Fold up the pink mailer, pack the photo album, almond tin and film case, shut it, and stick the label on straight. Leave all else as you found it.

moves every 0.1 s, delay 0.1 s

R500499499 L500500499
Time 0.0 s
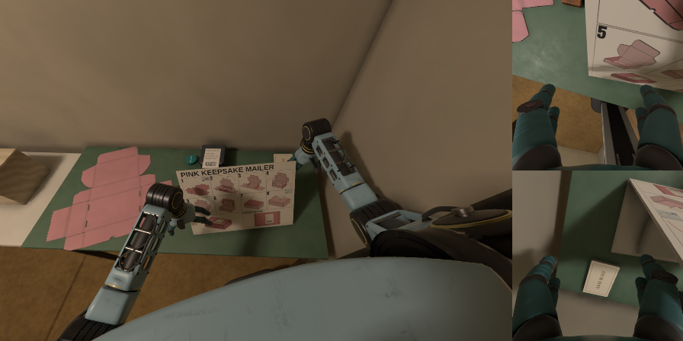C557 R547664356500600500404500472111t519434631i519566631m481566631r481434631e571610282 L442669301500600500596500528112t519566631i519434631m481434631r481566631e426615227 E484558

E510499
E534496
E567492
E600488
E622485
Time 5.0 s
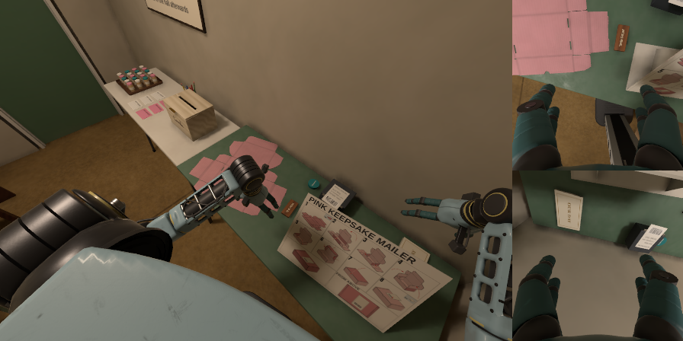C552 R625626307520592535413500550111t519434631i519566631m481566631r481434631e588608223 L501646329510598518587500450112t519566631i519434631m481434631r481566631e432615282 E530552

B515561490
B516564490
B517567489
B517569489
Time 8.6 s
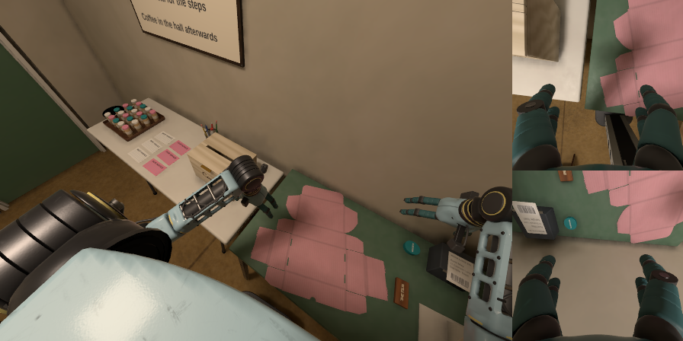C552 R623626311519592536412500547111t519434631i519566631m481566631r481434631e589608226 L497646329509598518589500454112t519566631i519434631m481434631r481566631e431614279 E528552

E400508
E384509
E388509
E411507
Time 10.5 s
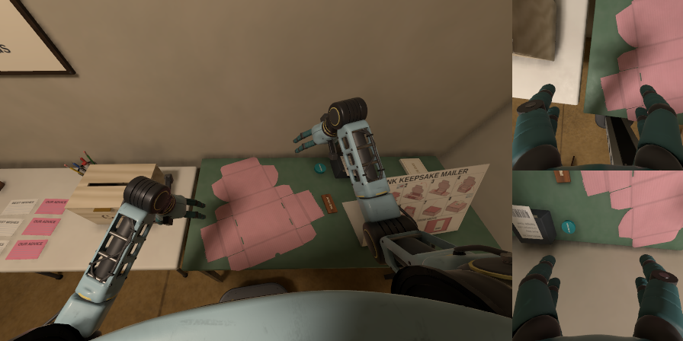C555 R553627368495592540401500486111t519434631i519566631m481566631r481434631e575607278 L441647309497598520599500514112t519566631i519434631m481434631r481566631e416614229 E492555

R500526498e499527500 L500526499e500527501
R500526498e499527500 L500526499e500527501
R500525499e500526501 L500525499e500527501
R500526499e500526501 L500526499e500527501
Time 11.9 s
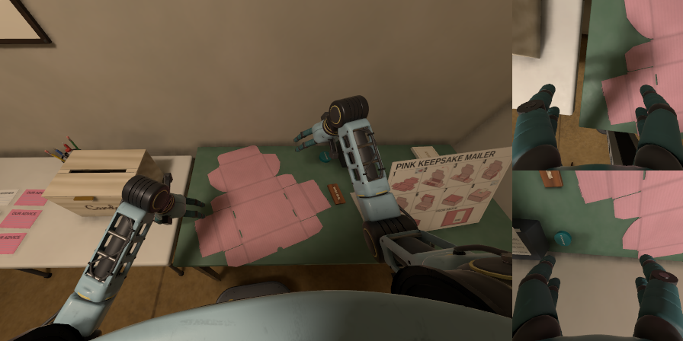C555 R553625368494592540401500486111t519434631i519566631m481566631r481434631e575607279 L441645309497598520599500514112t519566631i519434631m481434631r481566631e416614230 E492555

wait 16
L502499500500502500500
L510497505501509499500
L523494512503521499500
L539490519505536499500e495495527
L553487523507550500500e491491538
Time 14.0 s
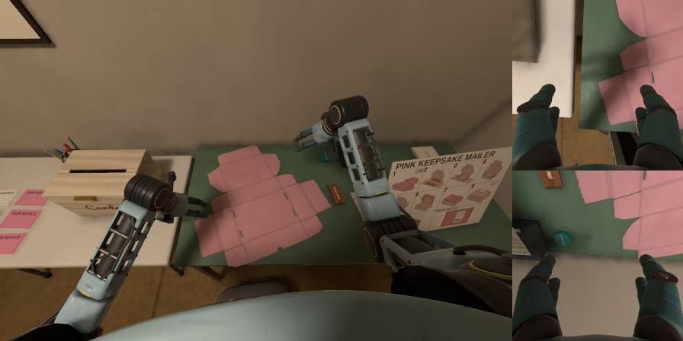C555 R553625368495592540401500486111t519434631i519566631m481566631r481434631e575607279 L446644312501598522600499500112t519566631i519434631m481434631r481566631e416613234 E492555

L564484524509564501500e489486547
L568484520510574503500e488480553
L567486514511582505500e487472557
L560490507512586508500e485464558
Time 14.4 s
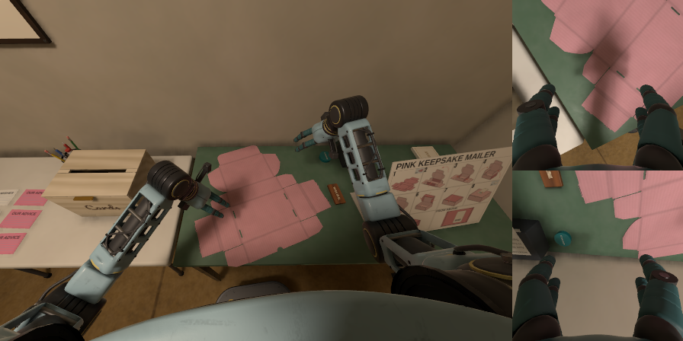C555 R553625368495592540401500487111t519434631i519566631m481566631r481434631e575607279 L467639320516596525574506433112t519566631i519434631m481434631r481566631e412607251 E492555

L546496503511587510500e484457556
L529502500510584512500e484451552
L510506501508578513500e483446546
L493508504507570512500e484444539
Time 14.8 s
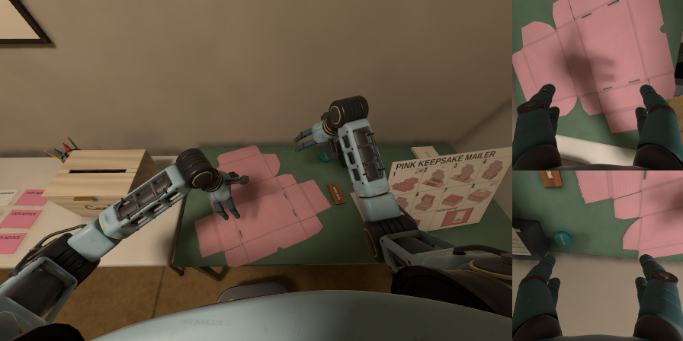C555 R553625368495592540401500487111t519434631i519566631m481566631r481434631e575607279 L482638321523596516482520404112t519566631i519434631m481434631r481566631e407592270 E492555

L478508508505561512500e485444531
L469506512504552511500e487447524
L465503514503542509500e490453518
L467500514502532507500e492461512
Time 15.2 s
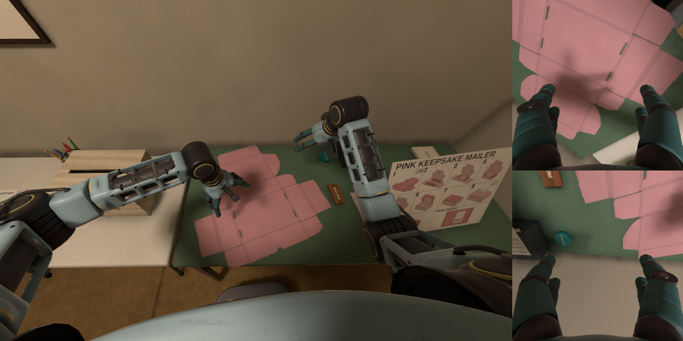C555 R553625368495592540401500486111t519434631i519566631m481566631r481434631e575607278 L476641324518598508422519441112t519566631i519434631m481434631r481566631e402574278 E492555

L472498512501522505500e495470508
L481498508501514504500e497479505
L490498504e500491503
Le501497502
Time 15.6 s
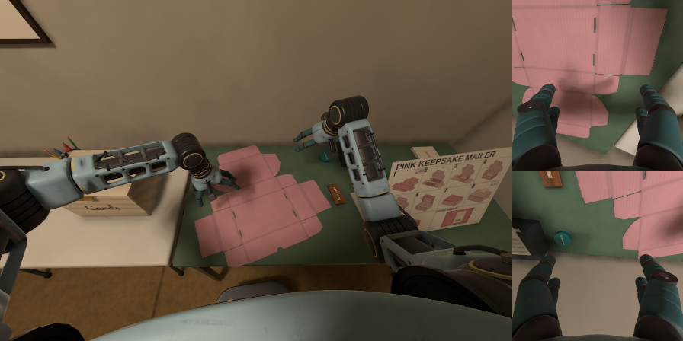C555 R554625368495592540401500486111t519434631i519566631m481566631r481434631e575607278 L467641328513599505408514463112t519566631i519434631m481434631r481566631e401566280 E492555

hold
hold
hold
R498499499
R492495501501498501500
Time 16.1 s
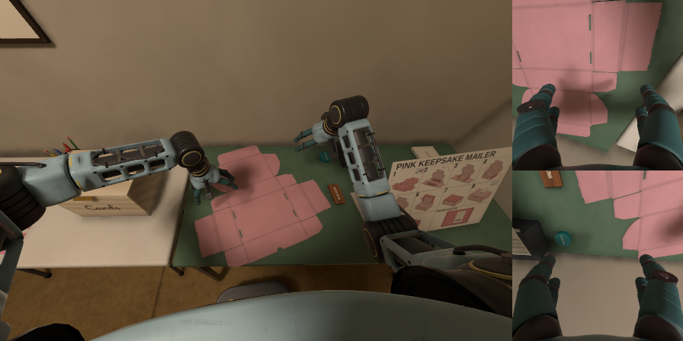C555 R553625368494592540401500486111t519434631i519566631m481566631r481434631e575607279 L467641328513599505408514464112t519566631i519434631m481434631r481566631e401566280 E492555

R478489503503496501500e501494508
R460480505505492502500e503490514
R442473504507489503500e505485520
R427469499507485505500e505480525
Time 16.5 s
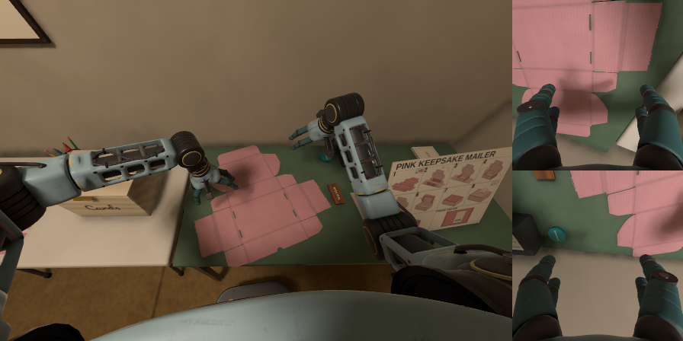C555 R545621369491590543402499481111t519434631i519566631m481566631r481434631e575605282 L467641328513599505408514464112t519566631i519434631m481434631r481566631e401566281 E492555

R417470489506482505500e506476528
R413477476503480505500e507471529
R416489463499480503500e509467530
R427503452495481501500e511463528
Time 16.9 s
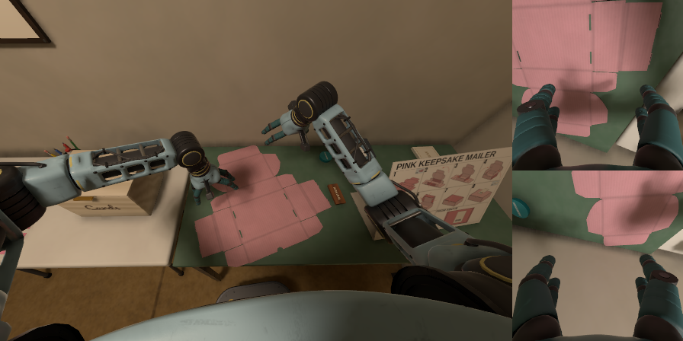C555 R517612365479587545408497462111t519434631i519566631m481566631r481434631e578596292 L467641328513599505408514464112t519566631i519434631m481434631r481566631e401566280 E492555

R446519444490485498500e513461526
R467533439486489495500e515459523
R490544439482494492500e516459519
R510548442480499490500e516460515
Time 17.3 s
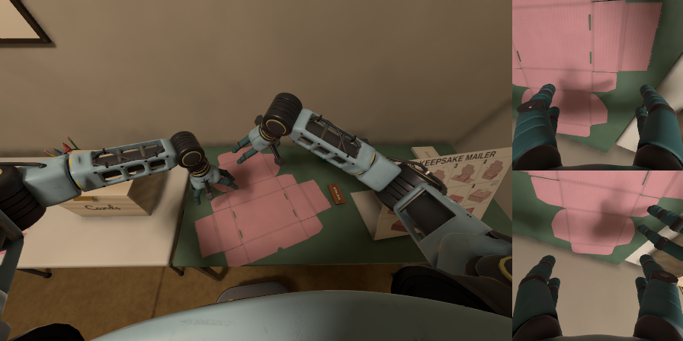C555 R499619347476591533415496448111t519434631i519566631m481566631r481434631e582582300 L467641328513599505408514464112t519566631i519434631m481434631r481566631e401566280 E492555

R527548447479504488500e516463511
R537544453480508488500e515466508
R541538460482511488500e514471505
R540529468485511489500e511476503
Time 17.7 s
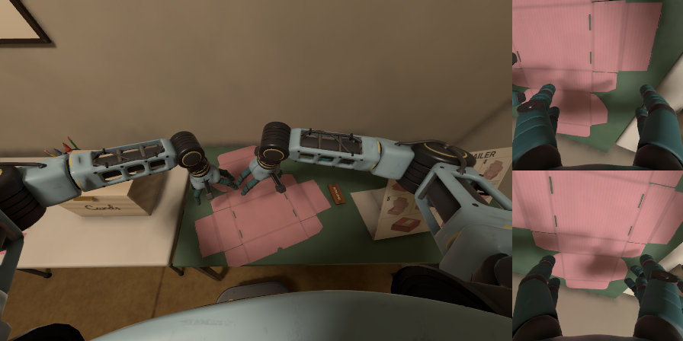C555 R507635329489599513412496453111t519434631i519566631m481566631r481434631e587571303 L467641328513599505408514464112t519566631i519434631m481434631r481566631e401566280 E492555

R533521476488510491500e508482502
R523513484492507494500e505488501
R513507491e502493501
hold
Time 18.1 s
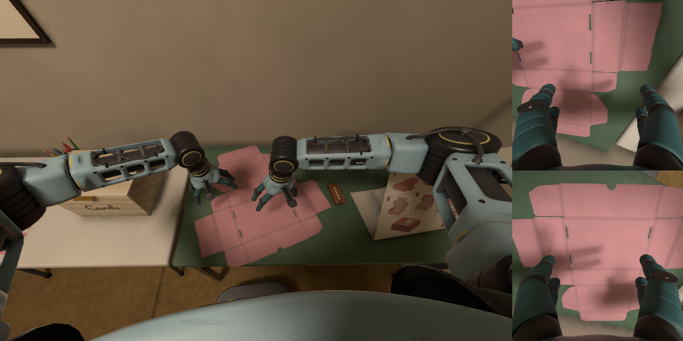C555 R518642322499600501407500463111t519434631i519566631m481566631r481434631e590566303 L467641328513599505408514464112t519566631i519434631m481434631r481566631e401566280 E492555

hold
hold
hold
hold
R500507499t500509500i500491500m500491500r500509500 L497506499t500490500i500510500m500510500r500490500
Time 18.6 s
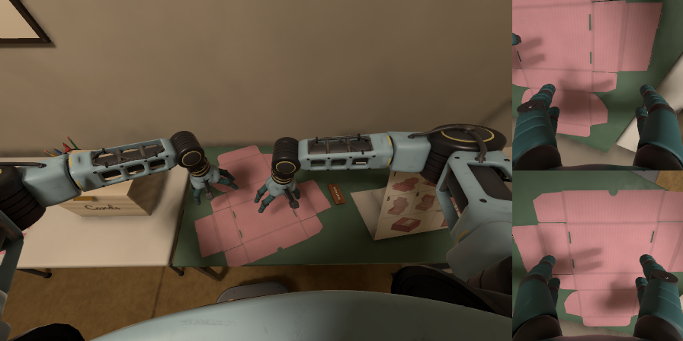C555 R519642321500600500407500464111t519434631i519566631m481566631r481434631e590566303 L467641328513599505408514464112t519566631i519434631m481434631r481566631e401566280 E492555

R500514499t500512500i500488500m500488500r500512500 L495513500t500488500i500512500m500512500r500488500
R500520499t500511500i500489500m500489500r500511500 L493518500t500489500i500512500m500512500r500488500
R500522499t500511499i500489499m500489499r500511499 L493519501t500489500i500511500m500511500r500489500
R500522499500500500500t500511500i500489500m500489500r500511500 L493520500t500489499i500511500m500511500r500489500
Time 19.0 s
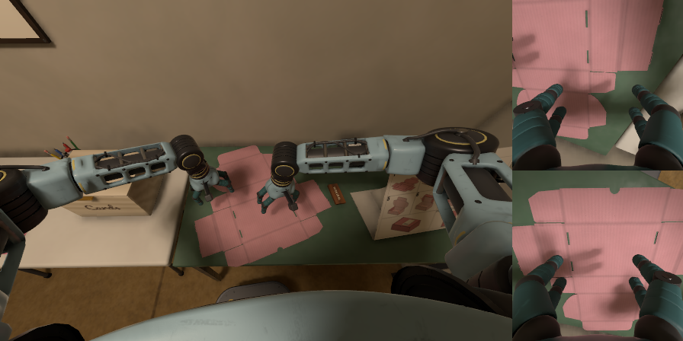C555 R519648321500600500407500464090t519447631i519554631m481554631r481446631e589568303 L465646328513599505408514464090t519553631i519447631m481447631r481553631e401568280 E492555

R500522499t500510498i500489498m500489498r500511498 L493520501t500489495i500511496m500511496r500489496
R500522499t500507501i500488501m500488501r500512501 L493520501t500489488i500511491m500511491r500489491
R500522499t500502498i500497499m500497499r500503499 L493520501t500484482i500514485m500514485r500486485
R501522499i500499499m500499499r500501499 L493519500t500486485i500515484m500515484r500485484
